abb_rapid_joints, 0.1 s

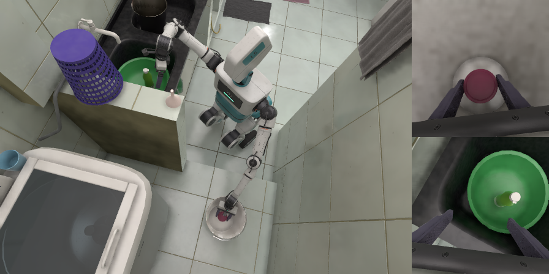R joints 145 48 -104 88 -68 115 73, 427 -323 931, 20 -14 -97, -57 -82 1, 128. L joints 51 32 -86 20 -94 30 20, 582 519 261, 36 19 -91, 46 -89 0, 74. Torso joints 25. Camera 810 412 2021, -29 -23 -93, -75 66 7
T_ROB_R: MoveAbsJ [145.0,47.6,-103.9,87.6,-68.2,115.2,72.8], vmax, fine, tool0;
T_ROB_R: g_MoveTo 128.0;
T_ROB_L: MoveAbsJ [50.6,32.0,-86.4,20.0,-94.0,29.6,20.0], vmax, fine, tool0;
T_ROB_L: g_MoveTo 73.7;
Set_torso [25.1];

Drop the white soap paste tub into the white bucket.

T_ROB_R: MoveAbsJ [145.0,47.7,-103.9,87.7,-68.2,115.1,72.8], vmax, fine, tool0;
T_ROB_L: MoveAbsJ [50.5,31.4,-85.9,18.8,-93.4,29.6,18.8], vmax, fine, tool0;
T_ROB_L: g_MoveTo 113.7;
